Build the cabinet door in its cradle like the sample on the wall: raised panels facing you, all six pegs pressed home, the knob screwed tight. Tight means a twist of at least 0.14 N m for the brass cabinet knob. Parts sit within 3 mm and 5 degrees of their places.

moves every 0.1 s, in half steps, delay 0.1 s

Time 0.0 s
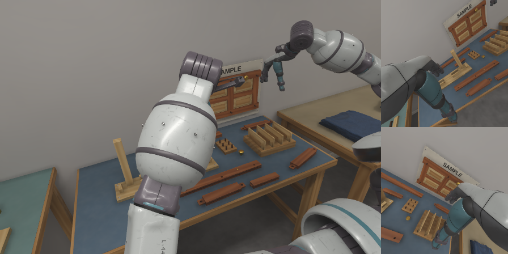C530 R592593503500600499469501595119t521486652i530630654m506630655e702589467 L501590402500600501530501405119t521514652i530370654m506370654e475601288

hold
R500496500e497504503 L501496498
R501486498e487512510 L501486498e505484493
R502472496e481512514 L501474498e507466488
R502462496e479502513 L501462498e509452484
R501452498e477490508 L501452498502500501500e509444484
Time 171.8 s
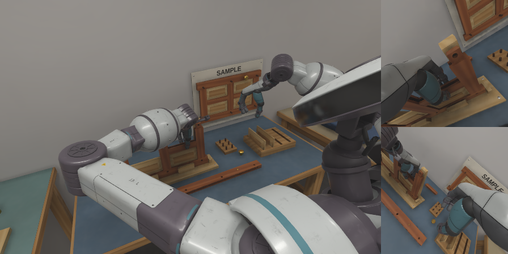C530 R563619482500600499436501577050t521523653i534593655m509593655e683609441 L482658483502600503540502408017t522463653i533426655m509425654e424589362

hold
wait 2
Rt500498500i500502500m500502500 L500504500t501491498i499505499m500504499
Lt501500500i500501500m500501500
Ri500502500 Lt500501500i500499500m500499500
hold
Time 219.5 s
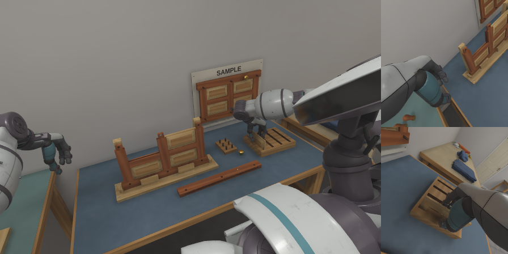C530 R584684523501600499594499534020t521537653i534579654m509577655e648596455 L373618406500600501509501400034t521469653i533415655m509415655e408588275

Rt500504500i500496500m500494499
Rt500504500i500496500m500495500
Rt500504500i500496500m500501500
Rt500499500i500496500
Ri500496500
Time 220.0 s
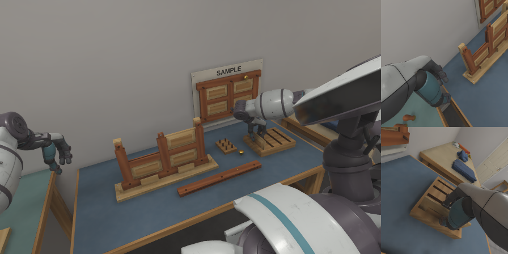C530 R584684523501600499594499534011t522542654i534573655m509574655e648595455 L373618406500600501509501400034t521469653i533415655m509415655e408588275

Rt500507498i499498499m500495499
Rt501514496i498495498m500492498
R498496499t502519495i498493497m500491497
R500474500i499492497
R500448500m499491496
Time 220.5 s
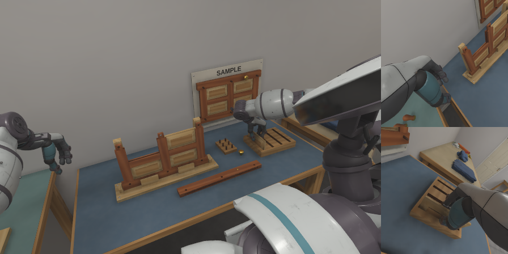C530 R584683523501600499594499534008t522544653i533572654m509572655e648595455 L373618406500600501509501400034t521469653i533415655m509415655e408588275

R497430501500498500500
R492426498500496500500e505462498
R471426490500490500500e493458501
R446426478500482500500e486462502
R422420468500474500500e477458502
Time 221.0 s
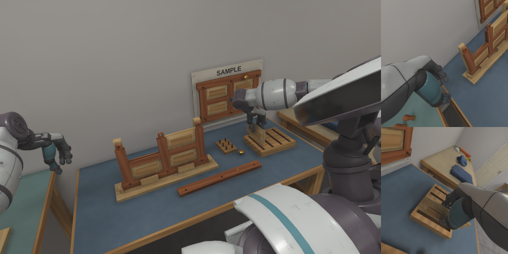C530 R580666522501600499592499539008t522544653i534573654m509572655e649588455 L373618406500600501509501400034t521469653i533415655m509415655e408589275

R411410464500470500500e468452502
R404404463499468502500e462446501
R405406461497468501500e460444500
R405404461500466500500e454422493
R406406460500466500500e451424491
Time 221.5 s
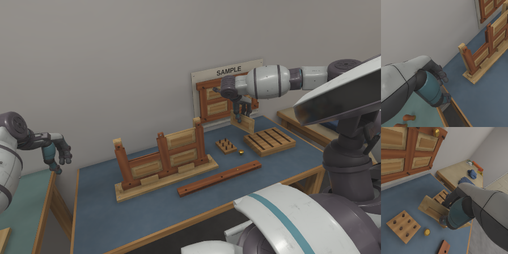C530 R557643512501600499578500562008t522544653i534573654m509572655e641575455 L373618406500600501509501400034t521469653i533415655m509415655e408588275

R405400461500468500500e452432489
R408406461497468501500e453452492
R407404462499468502500e453454490
R407406462499468502500e448452487
R405408461500468500500
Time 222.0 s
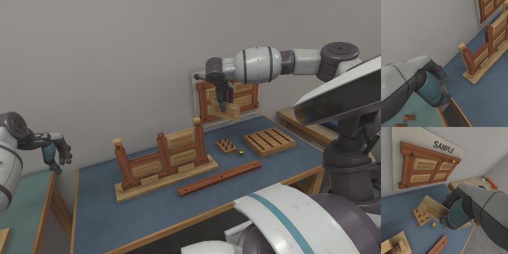C530 R532618502501600499556500583008t522544653i534573654m509572655e629559452 L373618406500600501509501400034t521469653i533415655m509415655e408588275

R403408461500466500500
R396420457499466502500e441464484
R391436454499466502500e433466482
R381456452501464503500e426476483
R378474450502464501500e422492486
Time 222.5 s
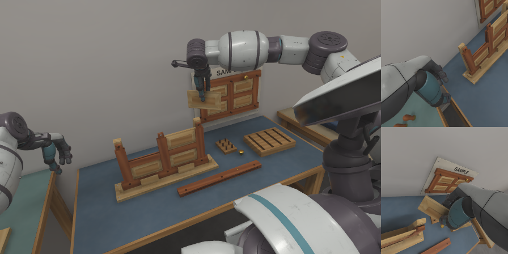C530 R506597491501600499529501596008t522544653i534573654m509572655e613548448 L373618406500600501509501400034t521469653i533415655m509415655e408588275

R373498450499466502500e417506487
R371512449499466502500e413512486
R373522450499466502500t501516494i498493497m499490495e413532490
R374522448501466503500e414536488
R374524448501468503500e411530480
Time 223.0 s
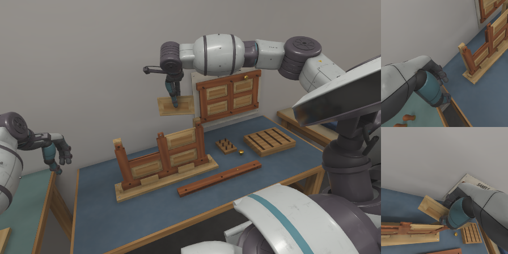C530 R473598478501600499498502600008t522544653i533573654m509572654e590550444 L373618406500600501509501400034t521469653i533415655m509415655e408589275

R374524448501468503500e409524472
R378526450499468502500e411526469
R383522452499468502500e417524465
R397522460501472503500
R420526469501480503500
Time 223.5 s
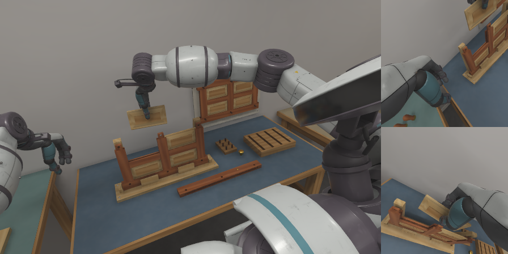C530 R441604465502600498470502595008t522544653i533573654m508572654e566556436 L373618406500600501509501400034t521469653i533415655m509415655e408588275

R451528482501488503500
R477532493501494503500
R496522500
R502508501
hold
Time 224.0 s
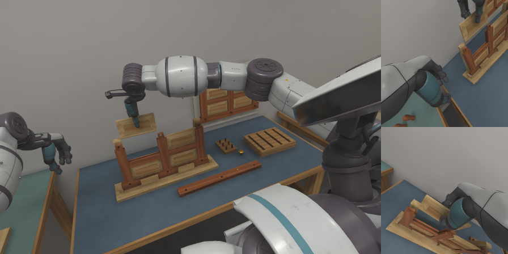C530 R432610461501600499462501592008t522544653i533573654m508572654e557562432 L373618406500600501509501400034t521469653i533415655m509415655e408589275

Rt500516495i499493498
hold
hold
hold
R498508499500496500500
R497516496501492498500
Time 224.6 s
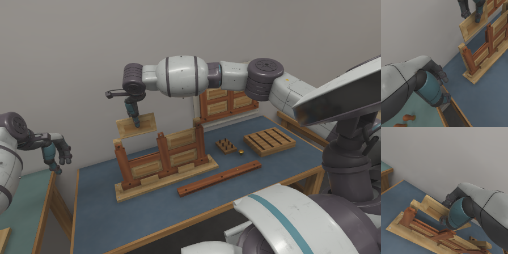C530 R432610461500600499462501593008t522544653i533573654m508572654e558562433 L373618406500600501509501400034t521469653i533415655m509415655e408589275

R497520496499492497500
R498518499e499506502
R498520499500498500500e501506503
R498522499e501506503
R500526500e503508504
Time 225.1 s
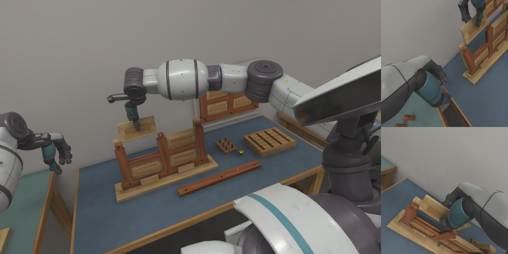C530 R431614461501600499458502591008t522544653i533573654m508572654e558564433 L373618406500600501509501400034t521469653i533415655m509415655e408588275

R500526500e504512504
R500528500e499522506
R500526500e501526507
R500518500e503526508
R501520498e501528507
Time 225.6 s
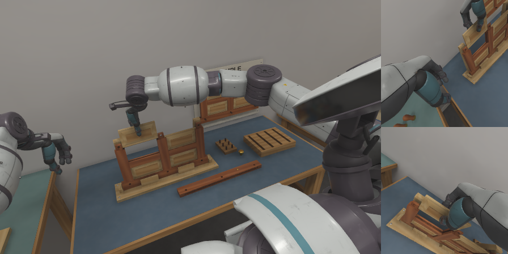C530 R431621461501600499457502591008t522544653i533573654m508572654e558568435 L373618406500600501509501400034t521469653i533415655m509415655e408588275

R500516500e498520504
R500516500t499515495i500493498
hold
hold
hold
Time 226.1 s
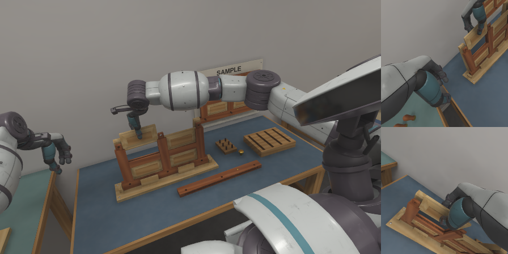C530 R432625461501600499458502591008t521544653i534573654m508572654e558573436 L373618406500600501509501400034t521469653i533415655m509415655e408588275

hold
hold
R500512500
R500526500
R500534500
R500532500
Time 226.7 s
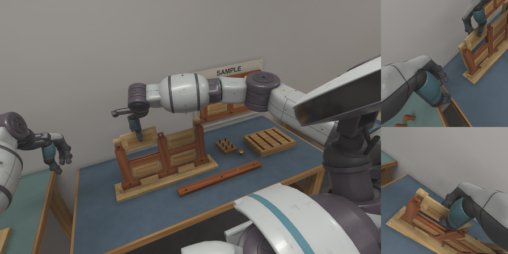C530 R432629461501600499458502591008t521544653i534573654m508572654e558575436 L373618406500600501509501400034t521469653i533415655m509415655e408588275

R500534500
R500536500
R500540500
R500540500e504544506
R500532500e502542505
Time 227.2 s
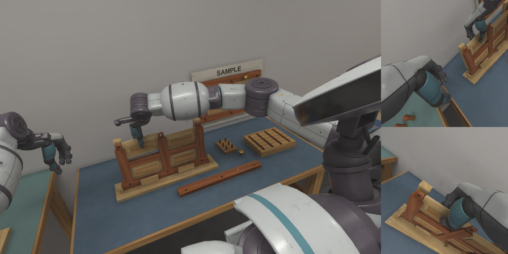C530 R432638461501600499458502591008t521544653i534573654m508572654e558580437 L373618406500600501509501400034t521469653i533415655m509415655e408588275

R500524500e501526503
R500516500
R501516498
hold
hold
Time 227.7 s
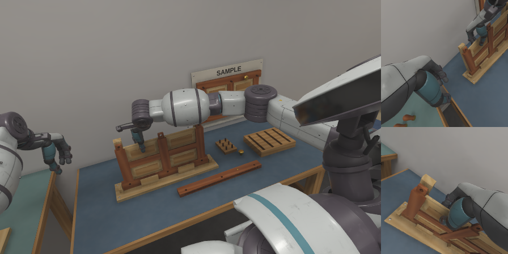C530 R432644460501600499458501591008t521544653i534573654m508572654e558587438 L373618406500600501509501400034t521469653i533415655m509415655e408588275

hold
R499504502t499512496i499495498m500492496
Rt500504499i500498500m500497499
Rt500499500i500501500m500501500
hold
Ri500501500m500501500
